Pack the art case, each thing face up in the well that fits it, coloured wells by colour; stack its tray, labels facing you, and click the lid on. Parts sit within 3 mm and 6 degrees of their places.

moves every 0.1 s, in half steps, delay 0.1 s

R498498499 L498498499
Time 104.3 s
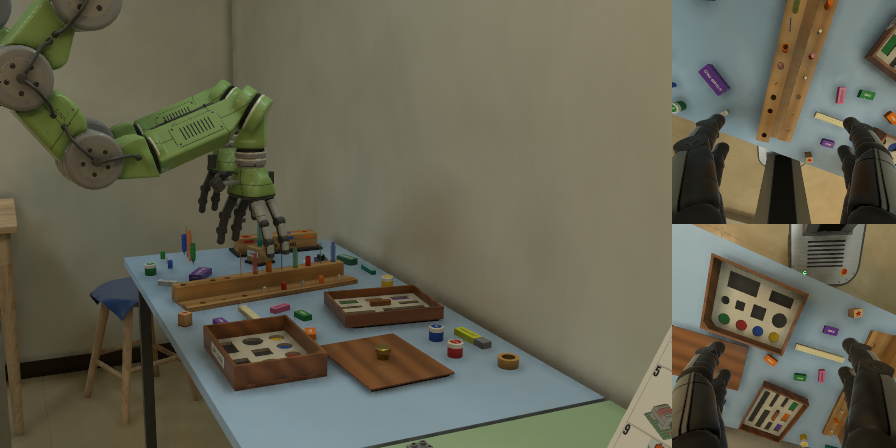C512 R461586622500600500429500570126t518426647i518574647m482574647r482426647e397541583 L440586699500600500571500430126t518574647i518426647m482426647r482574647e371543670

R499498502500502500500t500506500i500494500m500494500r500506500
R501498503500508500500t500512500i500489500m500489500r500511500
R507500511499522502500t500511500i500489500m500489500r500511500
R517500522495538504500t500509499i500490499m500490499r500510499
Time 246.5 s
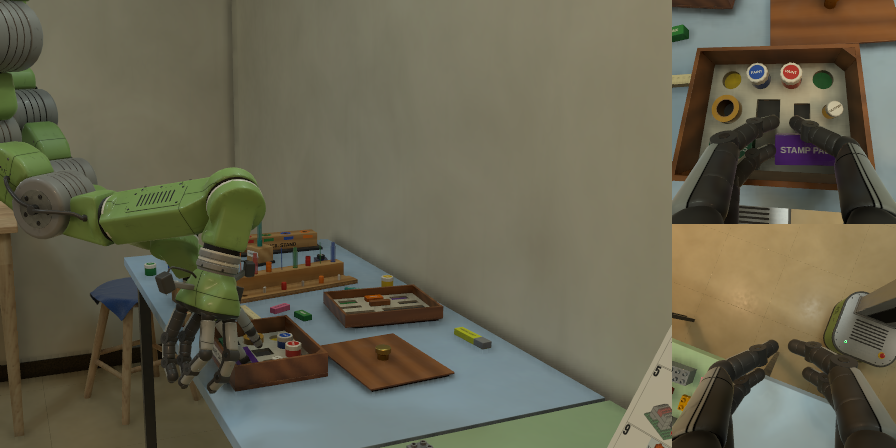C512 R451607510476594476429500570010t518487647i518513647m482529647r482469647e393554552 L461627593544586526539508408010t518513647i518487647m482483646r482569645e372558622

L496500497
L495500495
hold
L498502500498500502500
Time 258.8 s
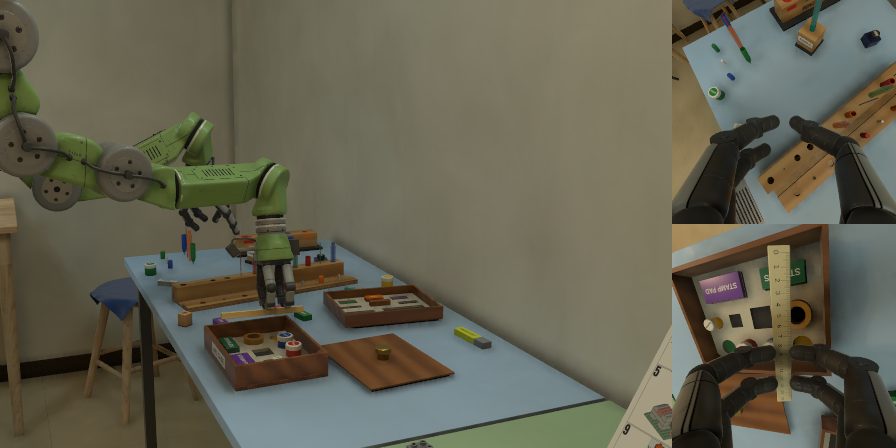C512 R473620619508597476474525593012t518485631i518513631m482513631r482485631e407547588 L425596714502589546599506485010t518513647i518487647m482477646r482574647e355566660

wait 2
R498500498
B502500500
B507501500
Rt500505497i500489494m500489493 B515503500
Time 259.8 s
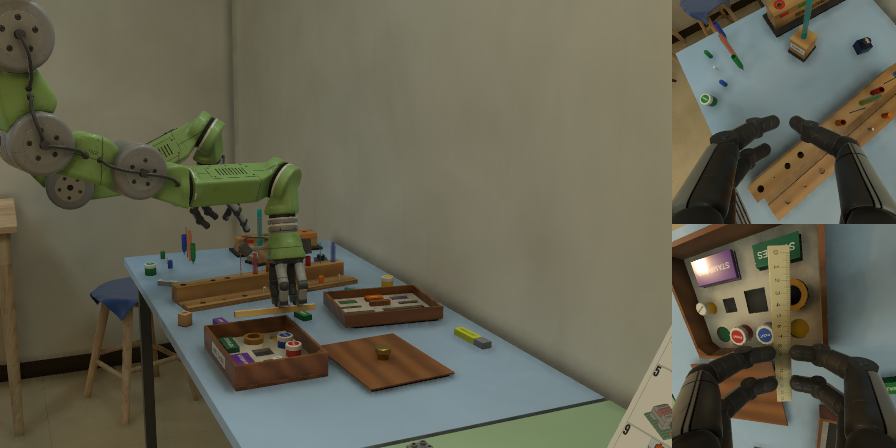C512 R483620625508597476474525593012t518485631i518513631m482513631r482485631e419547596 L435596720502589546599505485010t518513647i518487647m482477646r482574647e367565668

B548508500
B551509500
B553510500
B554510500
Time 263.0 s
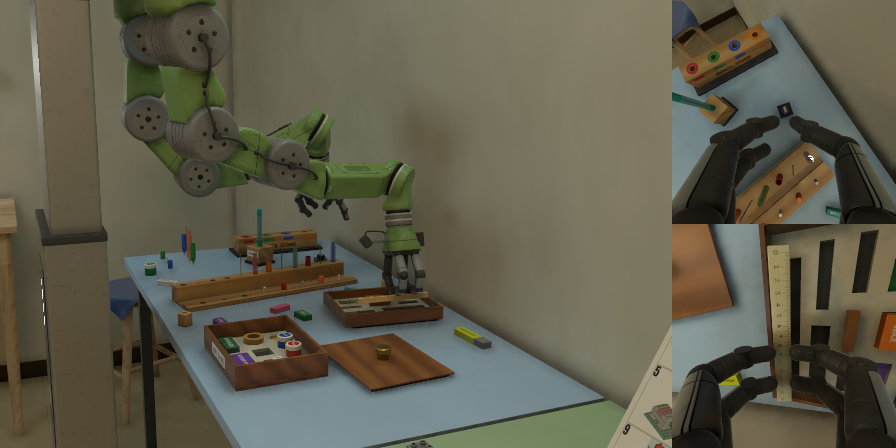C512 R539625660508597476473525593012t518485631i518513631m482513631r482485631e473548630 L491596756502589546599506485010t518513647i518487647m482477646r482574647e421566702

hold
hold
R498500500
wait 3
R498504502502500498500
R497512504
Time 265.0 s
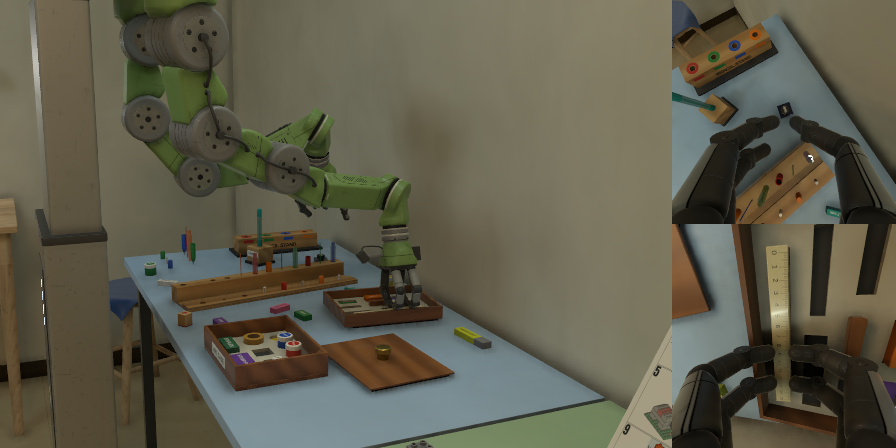C512 R538633661509597477473524593012t518484632i518512630m482513630r482484632e474550631 L491596756502589546599506485010t518513647i518487647m482477646r482574647e421565702

hold
hold
hold
Rt500503498i500495498m500495498r500506497
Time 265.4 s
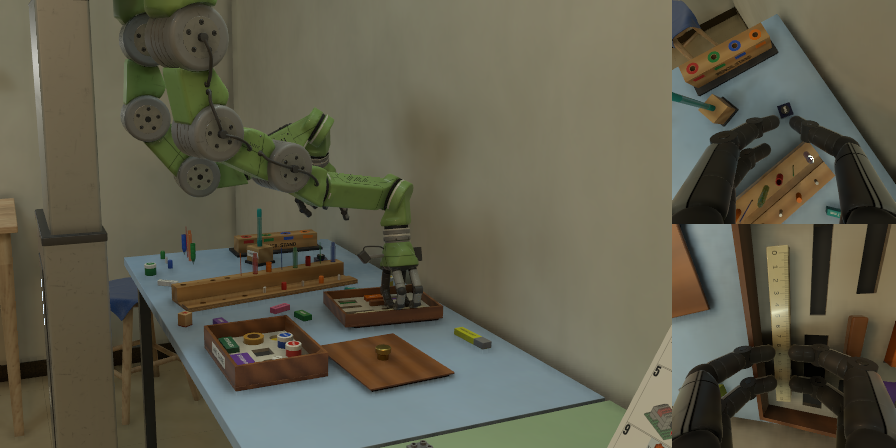C512 R539633661508597477473524593012t518484632i518512630m482513630r482484632e474550631 L491596756502589546599506485010t518513647i518487647m482477646r482574647e421565702

Rt500499500i500499500m500499500r500501500
Ri500501500m500501500r500499500
Rt500498500i500502500m500502500r500498500
Rt500497500i500503500m500503500r500497500
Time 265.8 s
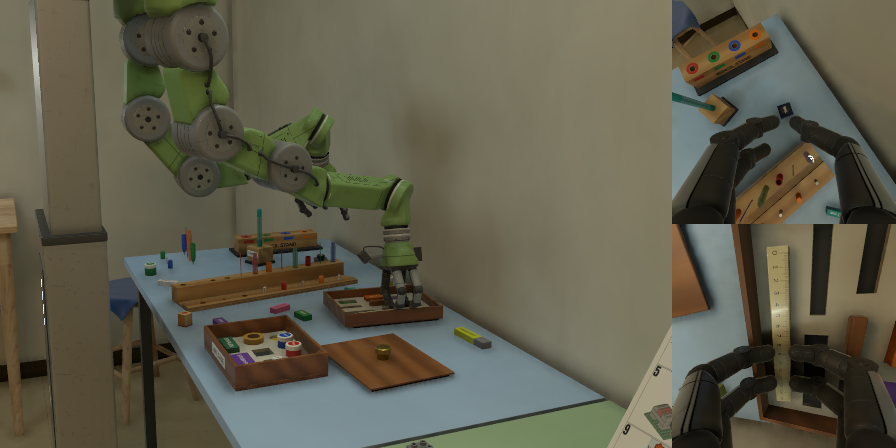C512 R539633661508597477473524593013t518484631i518513631m482513630r482484632e474550631 L491596756502589546599506485010t518513647i518487647m482477646r482574647e421565702

Rt500496500i500504500m500504500r500496500
Rt500493501i500507500m500506500r500493500
Rt500494500
R498498498500500500500t500495500r500495499
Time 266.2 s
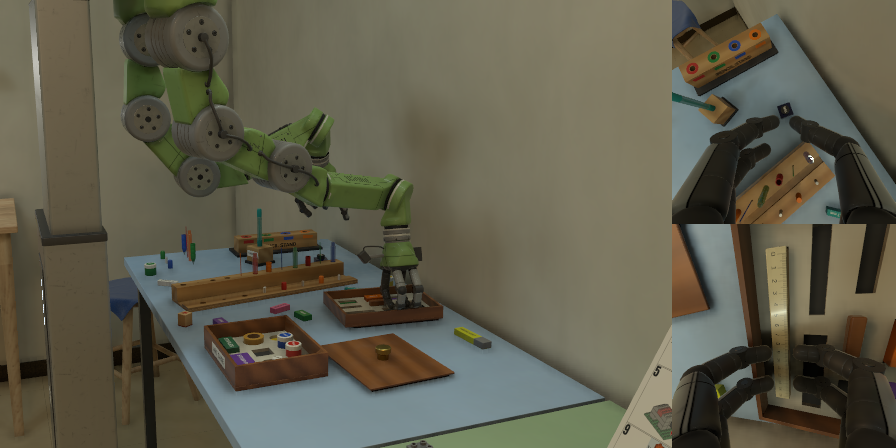C512 R539633661508597477473524593025t518479631i518519631m482519630r482479631e474550631 L491596756502589546599506485010t518513647i518487647m482477646r482574647e421565702

Rm500502500r500499499
hold
Rr500502500
Rt500501500
R498500498
Rt500502499i500498499m500498499
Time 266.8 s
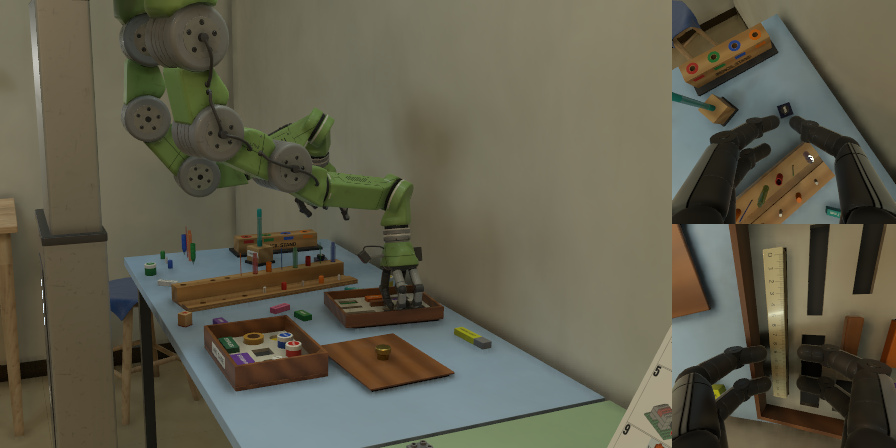C512 R539633661508597477473524593028t518477630i518521631m482521630r482479630e474550631 L491596756502589546599506485010t518513647i518487647m482477646r482574647e421565702

R498496498t500504499i500495498m500495498r500504498
R498488500t500506498i500491497m500492497r500508497
R498476500t500507498i500491496m500491496r500509496
R496466499t500500501i500503502m500503502r500498502
R482466501502496500500t500497502
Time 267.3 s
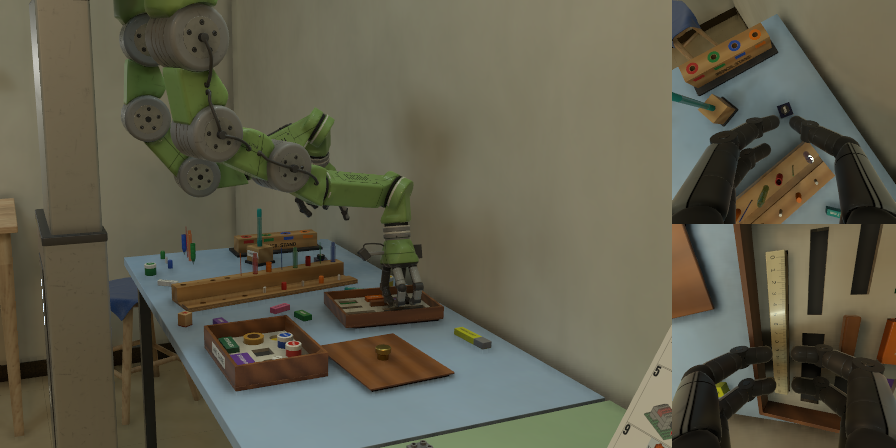C512 R538629661508597477473524593013t518484629i518513628m482513627r482486628e473549630 L492596756502589546599506485010t518513647i518487647m482477646r482574647e421565702

R461478506504492503500i500507503m500507503
R434490510506486503500
R408496516508480503500r500499500
R390500519509476506500
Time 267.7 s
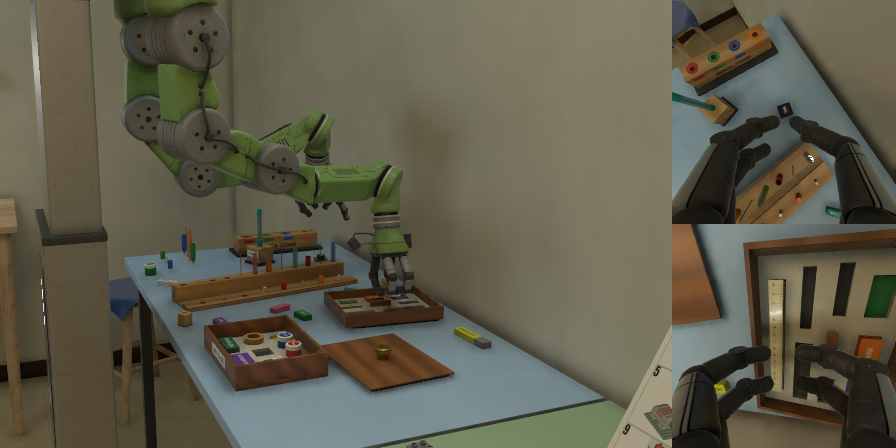C512 R528626663509598481466521592023t518480631i518519631m482520630r482480631e462552625 L492596756502589546599506485010t518513647i518487647m482477646r482574647e421565702

R381500520511474508500
R379500521511474508500
R379502521511474508500
R379502521511472510500
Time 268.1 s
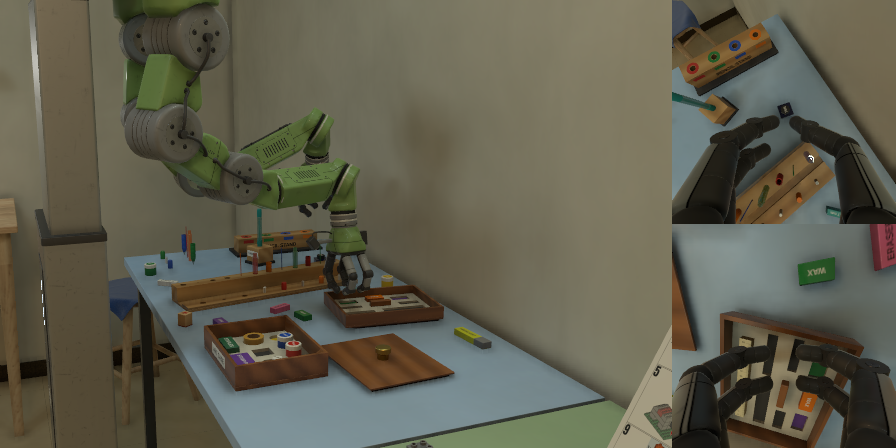C512 R503626668508599490448512585024t518480631i518520631m482520630r482480631e446555615 L491596756502589546599506485010t518513647i518487647m482477646r482574647e421565702

R381502522511472510500
R390500519509476509500
R404500515507480509500
R429500513505484507500
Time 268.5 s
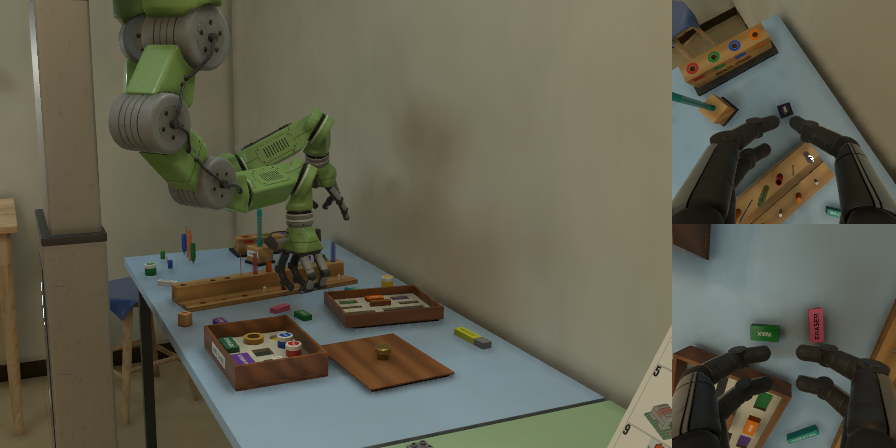C512 R477626673503600498431503572024t518480631i518520631m482520630r482480631e438554607 L491596756502589546599506485010t518513647i518487647m482477646r482574647e422565702

R460502508503490505500
R483502503
R492500501
hold
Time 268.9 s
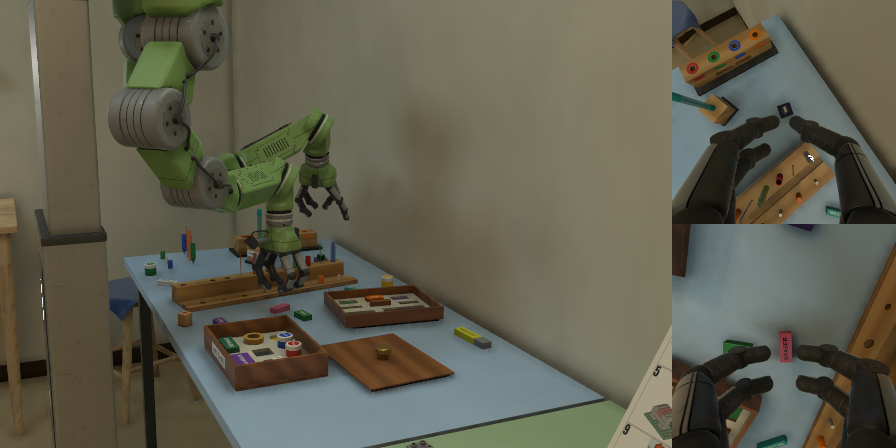C512 R471626674501600500428501569024t518480631i518520631m482520630r482480631e438554605 L491596756502589546599506485010t518513647i518487647m482477646r482574647e422565702

hold
hold
R498508500
R498520500
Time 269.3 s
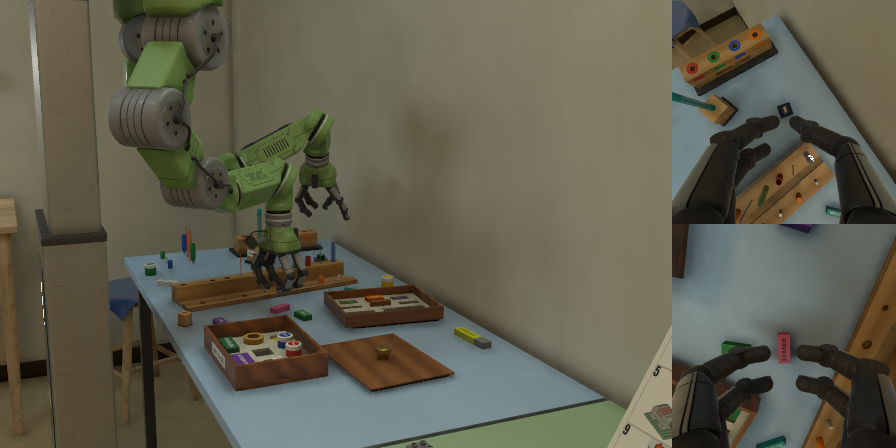C512 R471627674500600500428501569024t518480631i518520631m482520630r482480631e438554605 L491596756502589546599506485010t518513647i518487647m482477646r482574647e422565702

R498538500502498500500
R498552500
R498544500
R498528500
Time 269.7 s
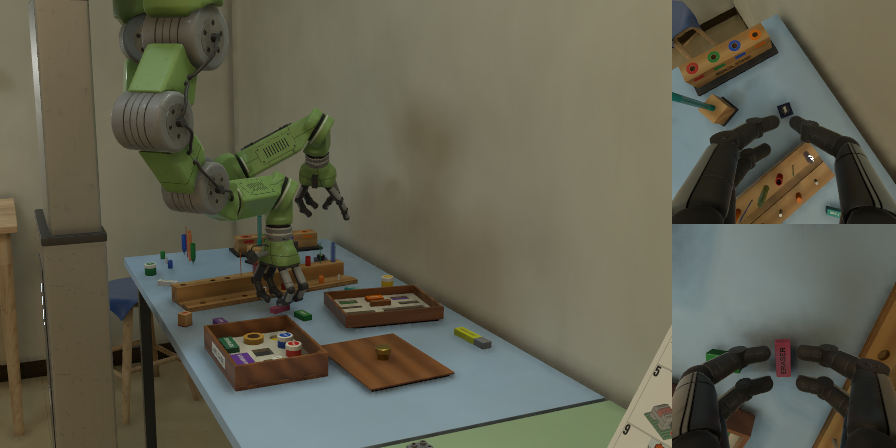C512 R471636674500600500427500569024t518480631i518520631m482520630r482480631e438557606 L491596756502589546599506485010t518513647i518487647m482477646r482574647e422565702

hold
R498502498500500500500
hold
hold
Rt500504500i500497500m500497500r500503500
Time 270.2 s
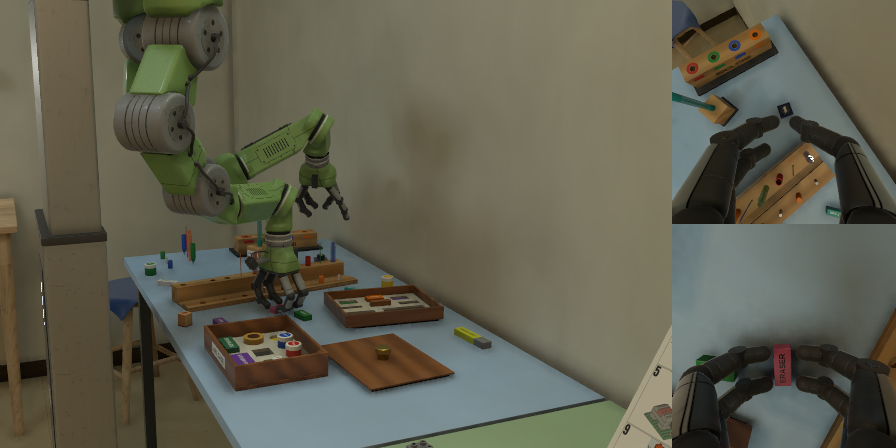C512 R471638674500600500427500569024t518480631i518520631m482520630r482480631e438558607 L491596756502589546599506485010t518513647i518487647m482477646r482574647e421565702

Rt500506500i500495500m500495500r500505500
Ri500495500r500505500
Rt500503500i500495500m500495500r500505500
Rt500498500i500500499m500495500r500502500
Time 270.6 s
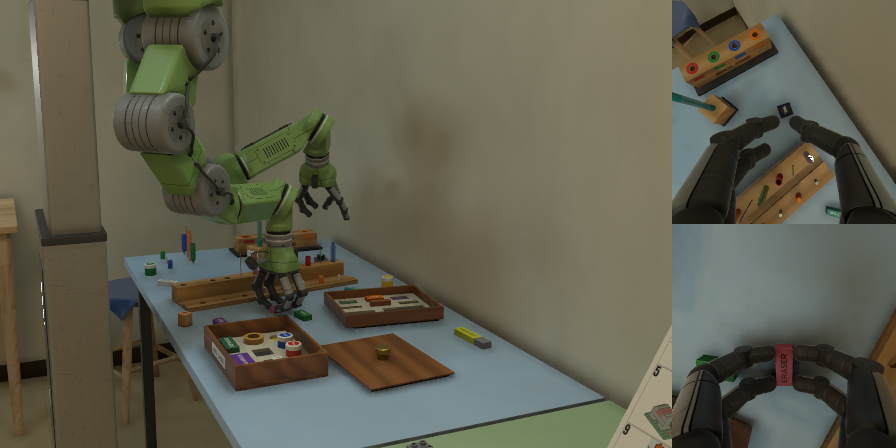C512 R471638674500600500427500569015t518485631i518516631m482515631r482485631e438558607 L491596756502589546599506485010t518513647i518487647m482477646r482574647e422565702

Rt500500499i500497498m500498499r500503498
Rt500502497i500494496m500495496r500506496
Rt500505496i500490495m500491494r500510494
Rt500505497m500491495r500509495
Rt500504498i500493497m500492496r500509496
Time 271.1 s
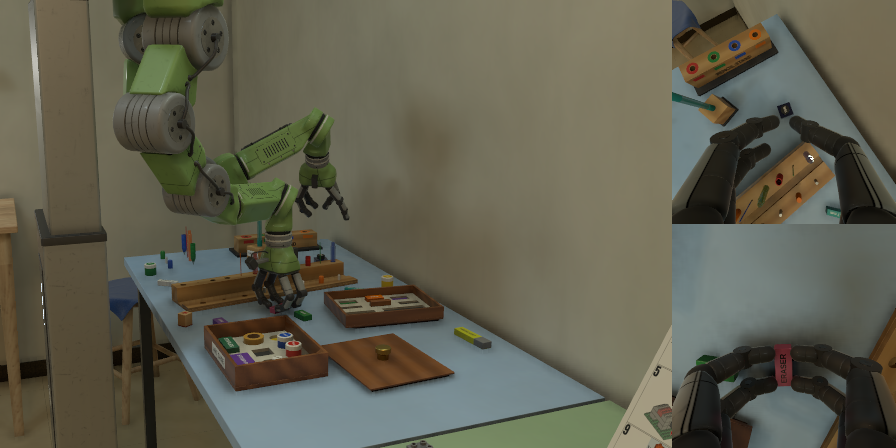C512 R471638674500600500427500569013t518485629i518514629m482514630r482485630e438558607 L491596756502589546599506485010t518513647i518487647m482477646r482574647e422565702

hold
hold
R500492500
R504482499
R520462501502504500500
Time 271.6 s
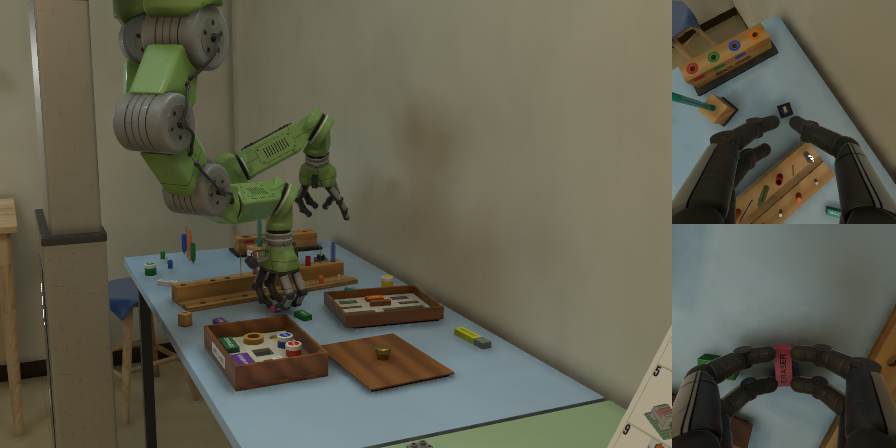C512 R471636674500600500427500569013t518485629i518514629m482514630r482485630e438557606 L491596756502589546599506485010t518513647i518487647m482477646r482574647e422565702

R542448503504510501500
R574452506506516503500
R604464506508522503500
R622480509508526501500
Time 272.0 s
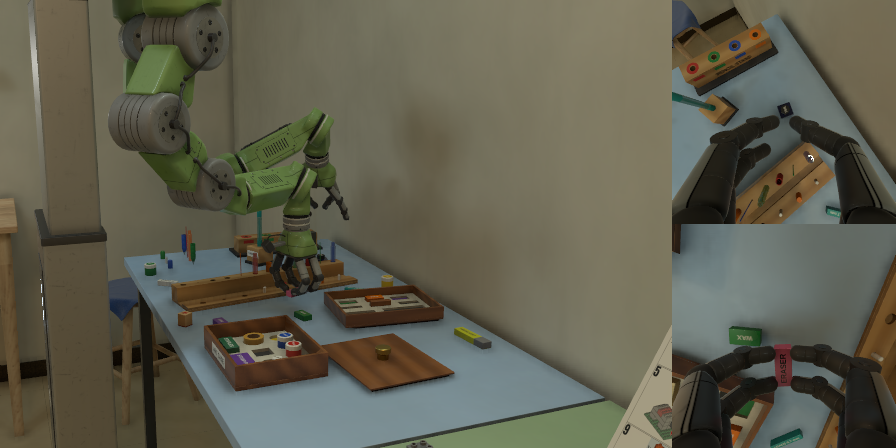C512 R486627676498600505436495576013t518485629i518514629m482514630r482485630e442555611 L491596756502589546599506485010t518513647i518487647m482477646r482574647e422565702

R628492510508528501500
R630498508510528500500
R628498508510528500500
R628498508510528500500
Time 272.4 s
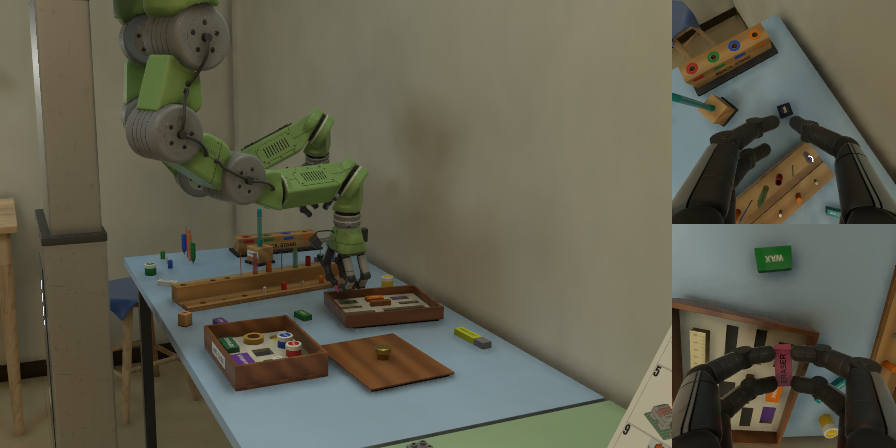C512 R514626678498599512453489587013t518485629i518514629m482514630r482485630e457553621 L492596756502589546599506485010t518513647i518487647m482477646r482574647e421565702

R626498510511528498500
R614498508511526496500
R596498507509522497500
R562498506505514497500
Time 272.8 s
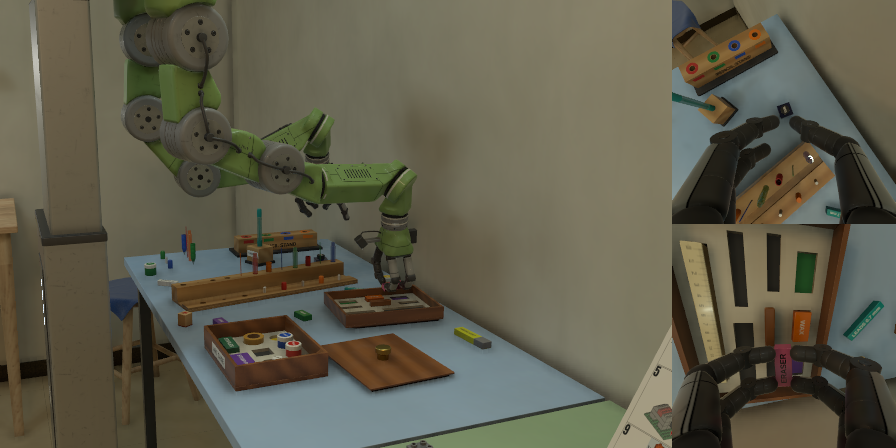C512 R539626680501598519470482594013t518485629i518514629m482514630r482485630e475549627 L492596756502589546599506485010t518513647i518487647m482477646r482574647e421566702

R528498502503508496500
R508500501
hold
hold
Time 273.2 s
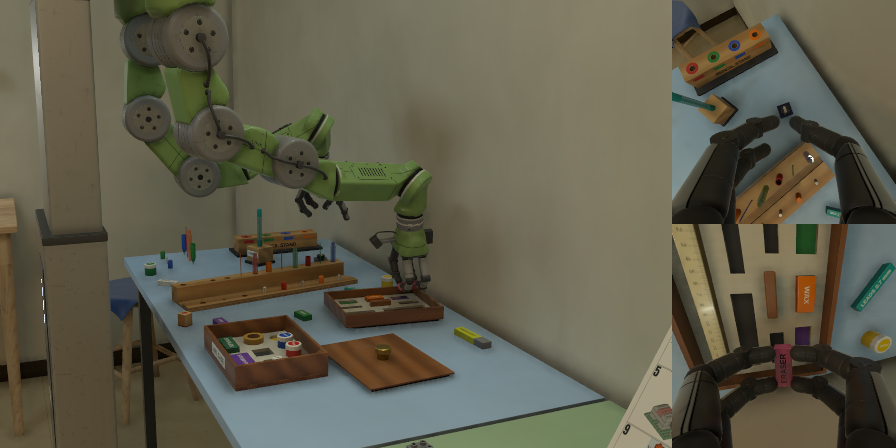C512 R543626681503598520473482594013t518485629i518514629m482514630r482485630e478548628 L491596756502589546599506485010t518513647i518487647m482477646r482574647e421566702

Ri500492496m500493497
hold
hold
R498504498
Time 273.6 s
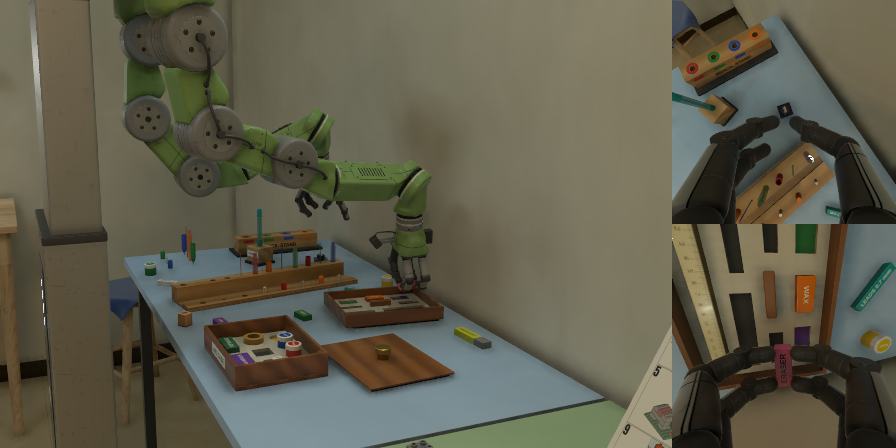C512 R543626681503598520473482594013t518485629i518514629m482514630r482485630e477548628 L492596756502589546599506485010t518513647i518487647m482477646r482574647e421565702

R500512498
R500528498502500498500
R498538498
R498530498
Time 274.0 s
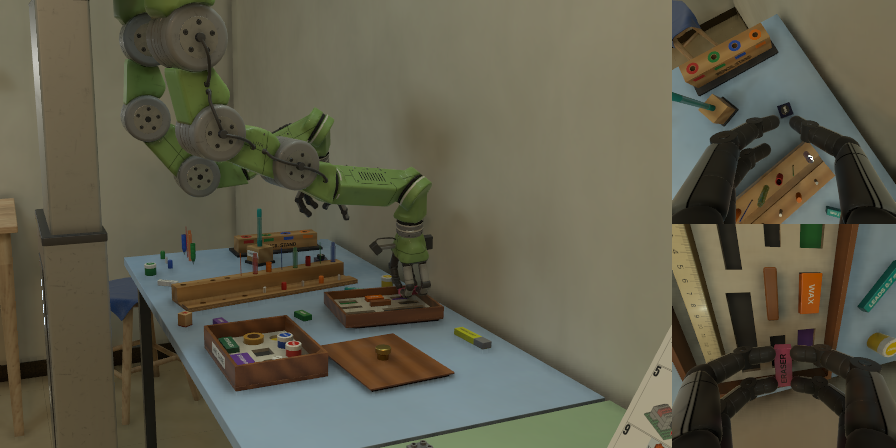C512 R544632681503598521473481594013t518485629i518514629m482514630r482485630e478549629 L491596756502589546599506485010t518513647i518487647m482477646r482574647e421566702

R500516498
R498506498
R495500495
R495498493
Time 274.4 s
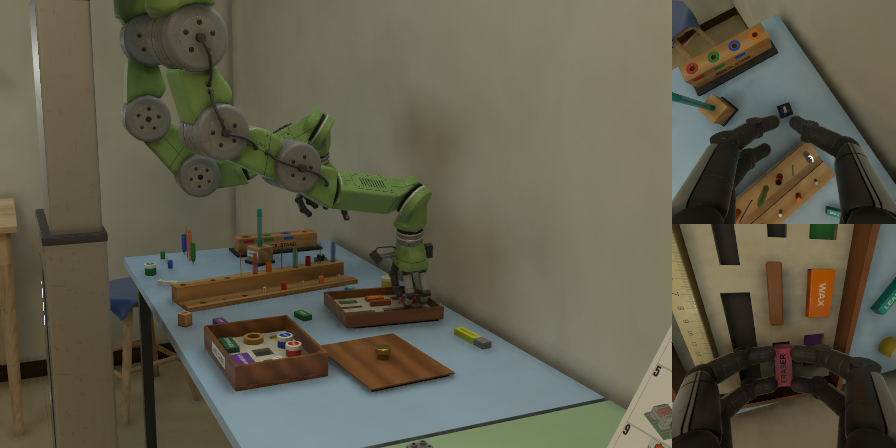C512 R543634680504598521473481594013t518485629i518514629m482514630r482485630e478550628 L491596756502589546599506485010t518513647i518487647m482477646r482574647e421566702

R495498493498500500500
R496500497490500500500
R498504502480500501500
R499504504475500502500
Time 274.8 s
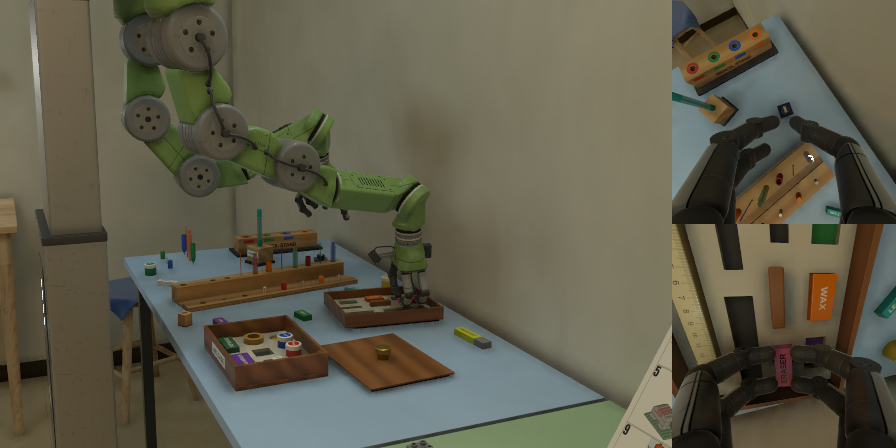C512 R543635680503599513473488595013t518485629i518514629m482514630r482485630e480548631 L491596756502589546599506485010t518513647i518487647m482477646r482574647e421565702

R499502504477500502500
R500498502486500502500
R498498500494500501500
hold
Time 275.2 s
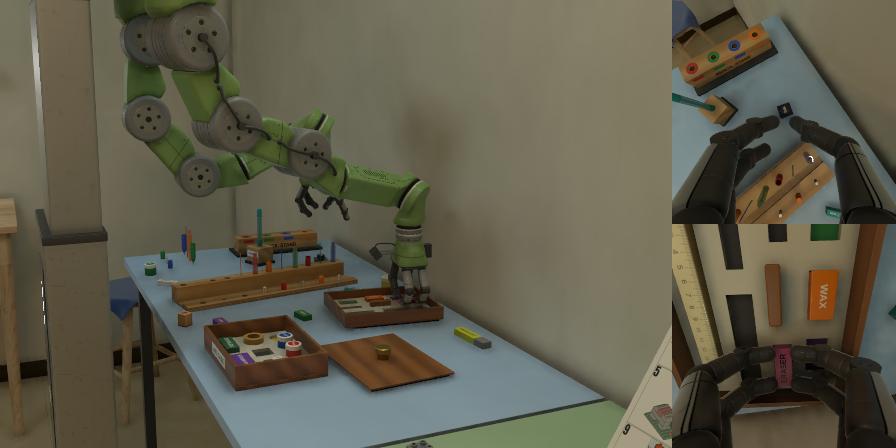C512 R543635680502600502473499596013t518485629i518514629m482514630r482485630e484544637 L492596756502589546599506485010t518513647i518487647m482477646r482574647e421566702

hold
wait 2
Rt500502499i500496498m500496498r500505498
Rt500500499i500499500m500499500r500501500
Rt500499500i500501500m500501500r500499500
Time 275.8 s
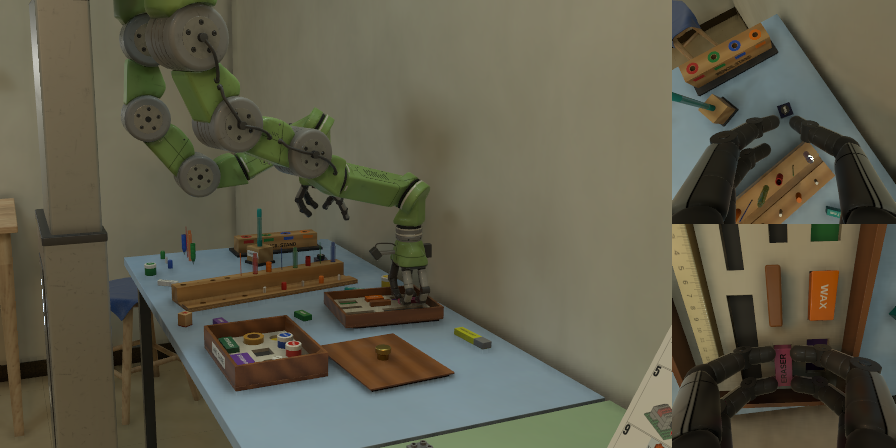C512 R543635680502600502473499596014t518484629i518514630m482515630r482485630e484544637 L491596756502589546599506485010t518513647i518487647m482477646r482574647e421566702

Rt500498500i500502500m500502500r500498500
Rt500498500i500503500m500502500r500498500
Rt500497500i500503500m500503500r500497500
Rt500495501i500506501m500506500r500495500
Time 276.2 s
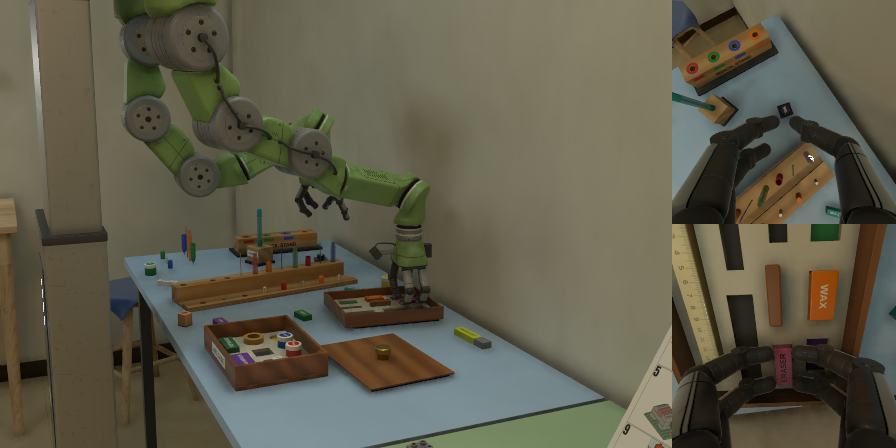C512 R543635680502600502473499596020t518481629i518517630m482518630r482482631e484544637 L491596756502589546599506485010t518513647i518487647m482477646r482574647e421566702

Rr500495500
hold
Ri500502500
hold
hold
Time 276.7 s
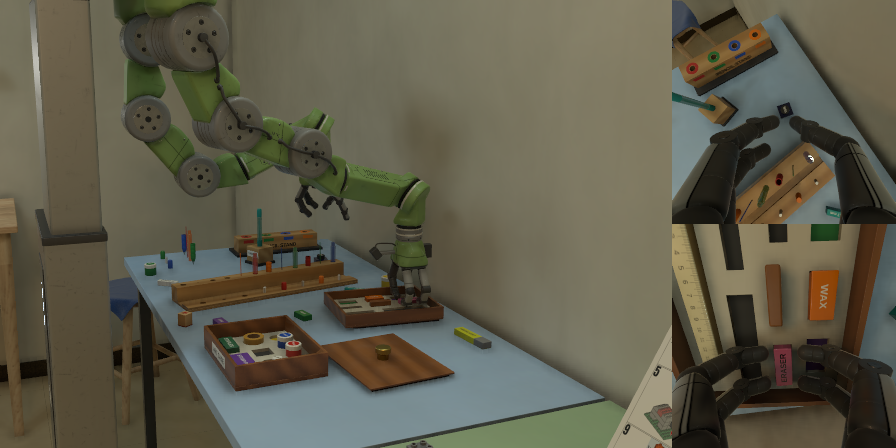C512 R543635680502600502473499596028t518478630i518522630m482522630r482478631e484544637 L491596756502589546599506485010t518513647i518487647m482477646r482574647e421566702

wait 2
R498492500
R498482500
R496468499
R493458503500504500500
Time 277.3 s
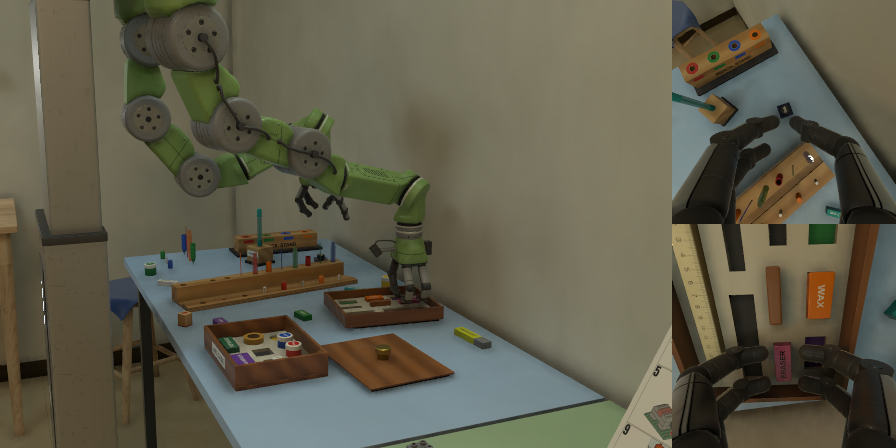C512 R543632680502600502473499596029t518478630i518522630m482522630r482478631e483544636 L492596756502589546599506485010t518513647i518487647m482477646r482574647e421566702

R481464515500512500500e486500502
R467476531500522500500
R443490552500536502500
R428494570500548502500
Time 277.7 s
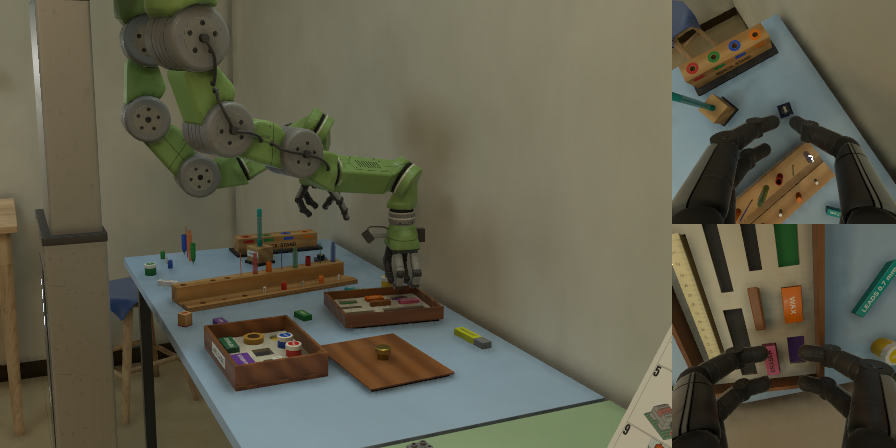C512 R537626687502600502489498599029t518478630i518522630m482522630r482478631e478543638 L491596756502589546599506485010t518513647i518487647m482477646r482574647e421566702

R419498578498554502500
R421498579500554502500
R428498570502548502500
R441500555502540502500
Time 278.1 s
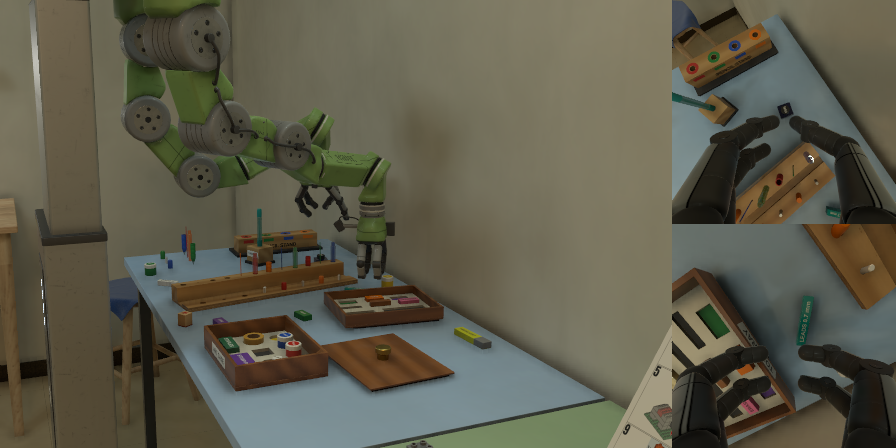C512 R520626704501600500527499596029t518478630i518522630m482522630r482478631e472541646 L491596756502589546599506485010t518513647i518487647m482477646r482574647e421566702

R464498535500526502500
R481498515500512502500e498500512
R493498505502504502500e500512502 Le504502501
Re500512498 Le502498500
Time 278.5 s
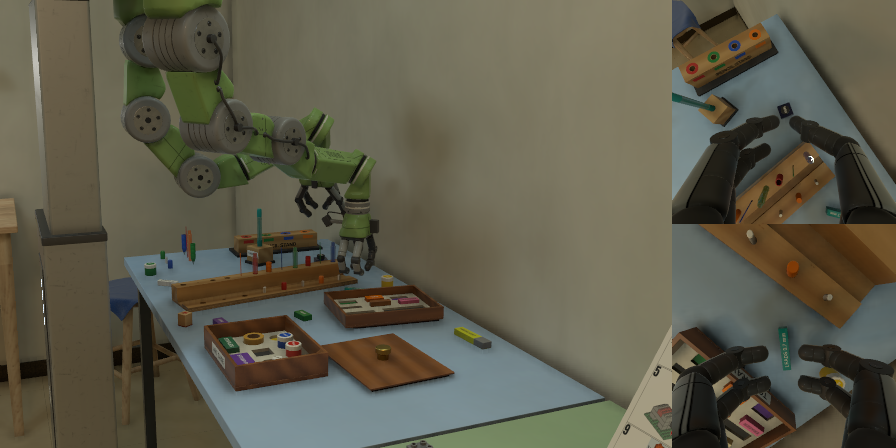C512 R515626709500600500539500592029t518478630i518522630m482522630r482478631e471541649 L491596756502589546599506485010t518513647i518487647m482477646r482574647e422566702

hold
hold
hold
R500508498500498500500
R503518496500494500500
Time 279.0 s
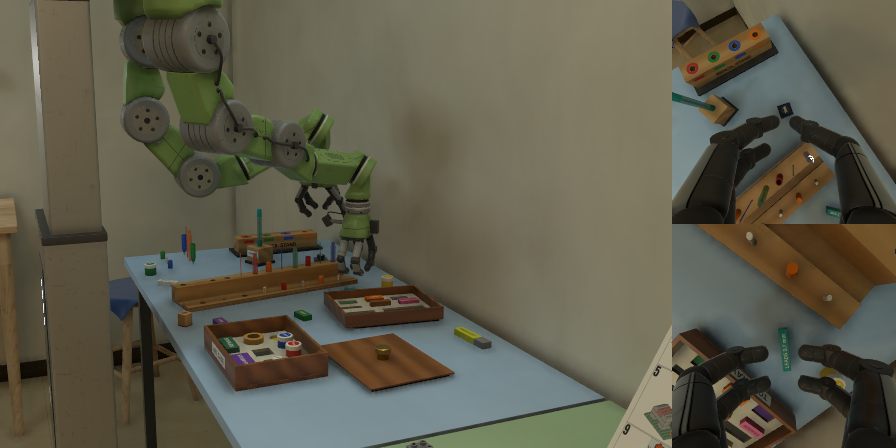C512 R515626709500600500539500592029t518478630i518522630m482522630r482478631e471541649 L491596756502589546599506485010t518513647i518487647m482477646r482574647e421566702

R505536497500490500500
R505550497500490498500
R502544498500494498500
R500526498
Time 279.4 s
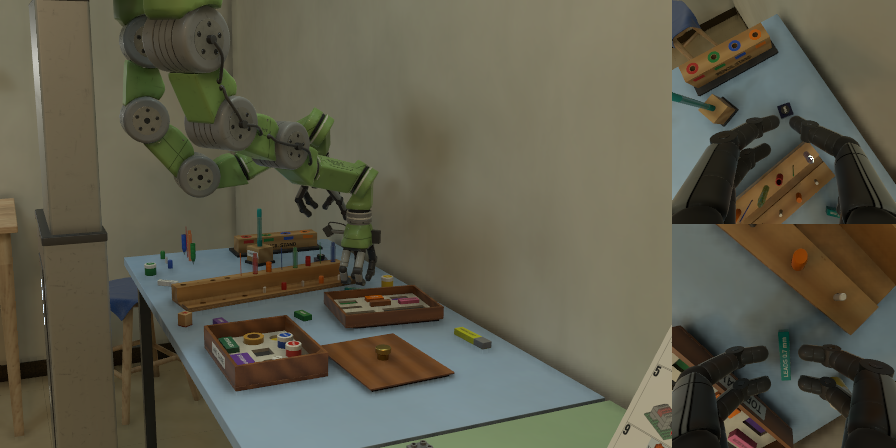C512 R516636709500600500533500594029t518478630i518522630m482522630r482478631e473543652 L491596756502589546599506485010t518513647i518487647m482477646r482574647e421566702

R500510498
hold
hold
hold
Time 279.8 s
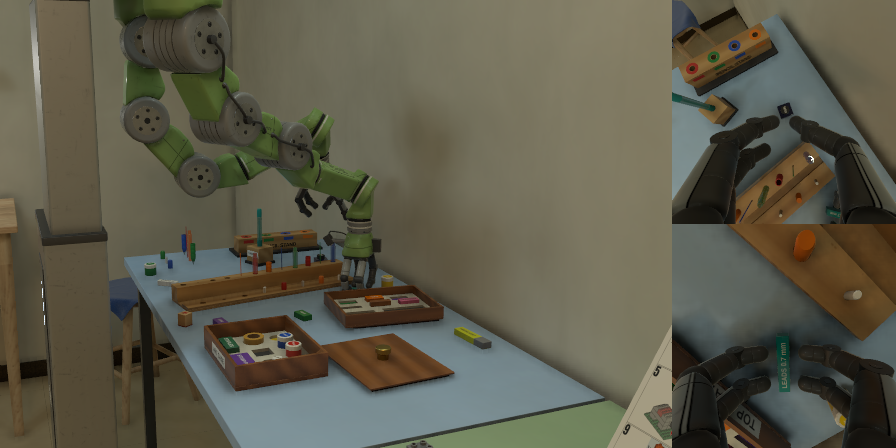C512 R516638709500600500533500594029t518478630i518522630m482522630r482478631e474543652 L491596756502589546599506485010t518513647i518487647m482477646r482574647e421566702

Rt500506500i500495500m500495500r500505500
hold
Ri500495500m500495500r500505500
Rt500503500i500495500m500495500r500505500
Ri500495500m500495500r500505500
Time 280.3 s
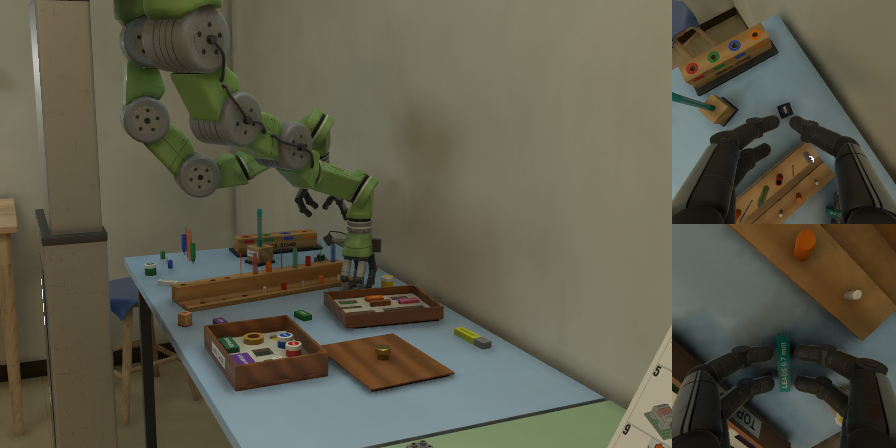C512 R516638709500600500533500594018t518483630i518517630m482517630r482483631e474543652 L491596756502589546599506485010t518513647i518487647m482477646r482574647e421566702

Rt500502500i500495500m500495500r500505500
Rt500503500i500495500m500495500r500505500
Rt500503500i500495500m500495500r500505500
Rt500501500i500499500m500501500r500500499
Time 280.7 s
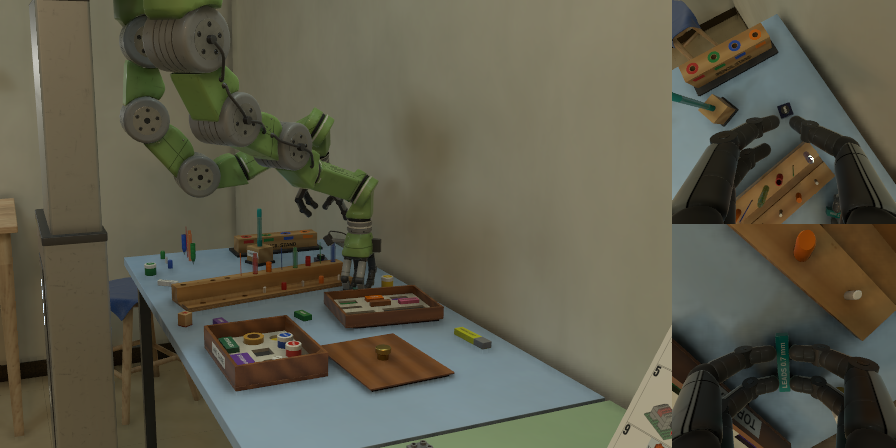C512 R516638709500600500533500594009t518486631i518512631m482512631r482487632e474543652 L491596756502589546599506485010t518513647i518487647m482477646r482574647e421566702

Rt500501499i500497498m500497498r500504497
Rt500503497i500494495m500493495r500508495
Rt500505496i500491494m500490494r500510494
Rt500504498i500492496m500491496r500509496
Rt500504498m500491496
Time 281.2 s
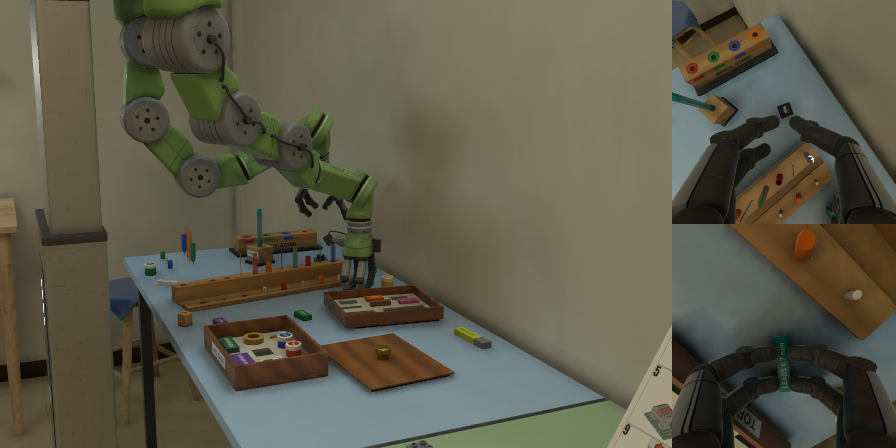C512 R516638709500600500533500594008t518487630i518511630m482512630r482488630e474543652 L491596756502589546599506485010t518513647i518487647m482477646r482574647e421566702

Ri500492496m500491495r500510495
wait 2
R498490498500498500500
R497480493
R498462475498492500500
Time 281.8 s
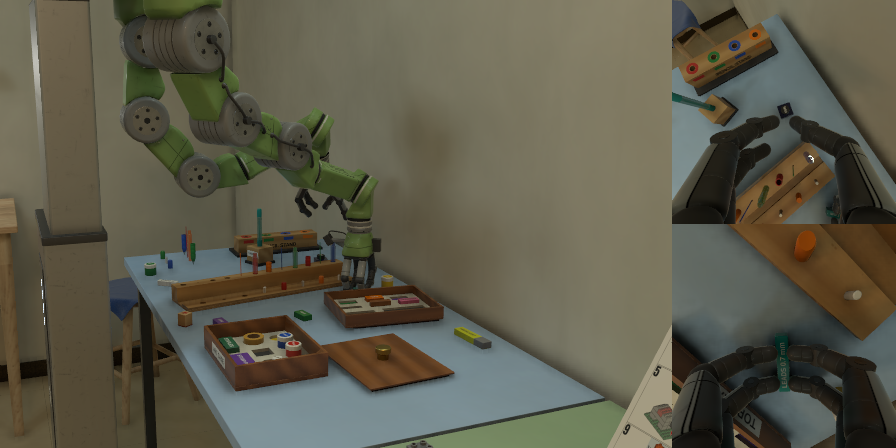C512 R516636709500600500532500595008t518487630i518511630m482512630r482488631e473543651 L491596756502589546599506485010t518513647i518487647m482477646r482574647e421566702

R498446451496484499500
R497450417490470498500
R497464388486460500500
R498482372484454498500
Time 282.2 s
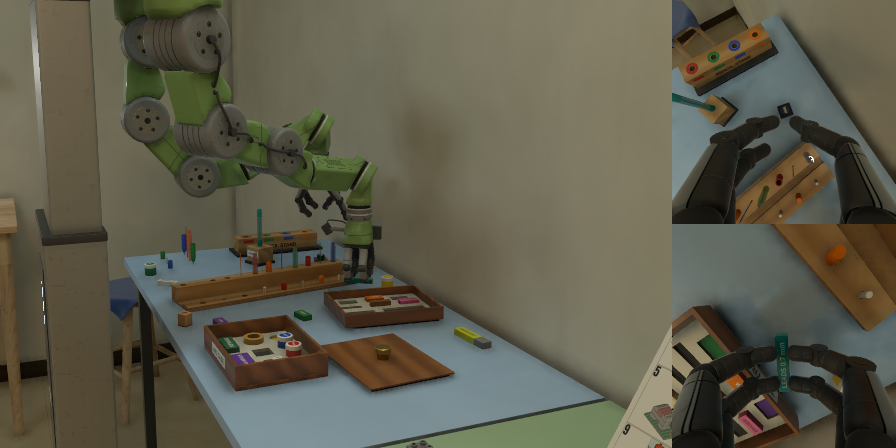C512 R516627696502600495516504599008t518487630i518511630m482512630r482488631e466546638 L491596756502589546599506485010t518513647i518487647m482477646r482574647e421566702

R499494368485452496500
R497500376485454496500e453536426 Le502498500
R496500396486462496500
R497502431488476496500
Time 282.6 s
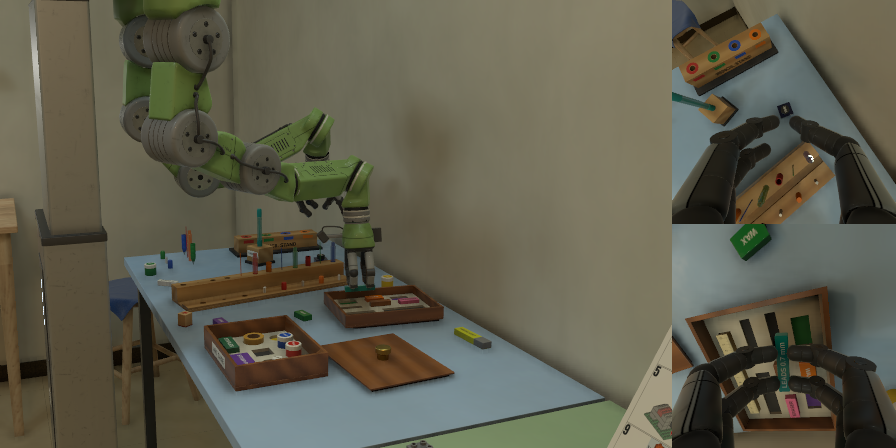C512 R516626667509599487481515597008t518487630i518511630m482512630r482488631e456553622 L491596756502589546599506485010t518513647i518487647m482477646r482574647e421565702

R498500463492488497500
R500500486496494499500
R499500494
hold
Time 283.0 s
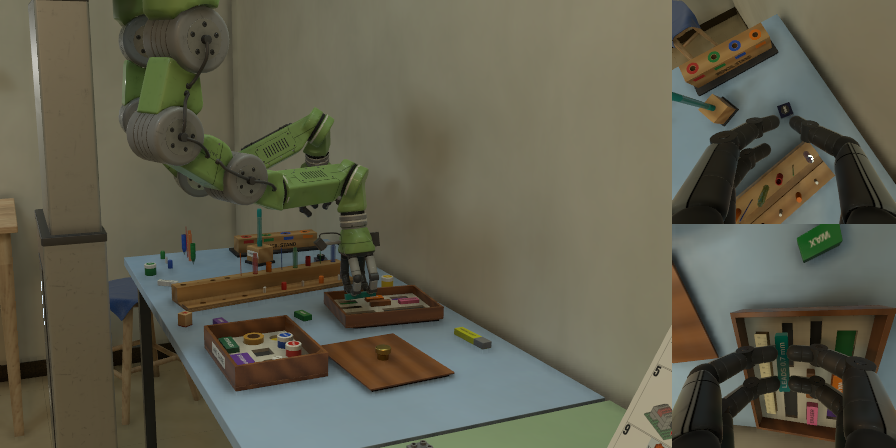C512 R516626662510598484475518595008t518487630i518511630m482512630r482488631e454554619 L491596756502589546599506485010t518513647i518487647m482477646r482574647e421565702

hold
hold
R498504498
R500514500
R500530500502500500500
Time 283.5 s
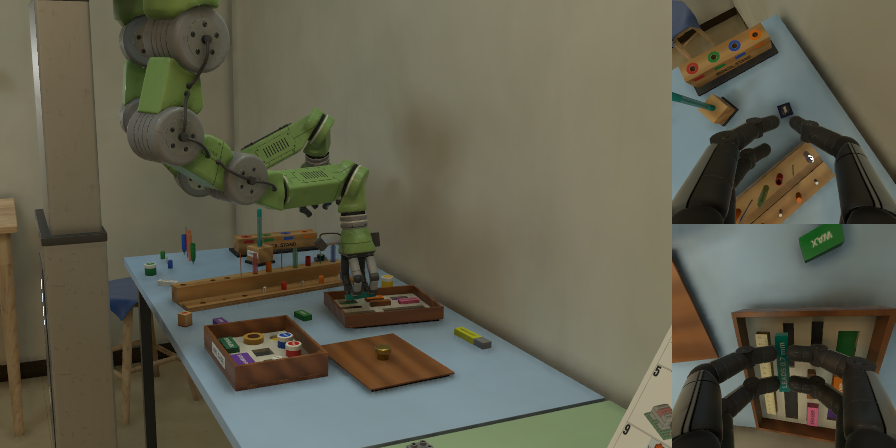C512 R516626662510598484475518595008t518487630i518511630m482512630r482488631e454554620 L491596756502589546599506485010t518513647i518487647m482477646r482574647e421565702

R498540500
R498530498502498498500
R500516498
R496506499
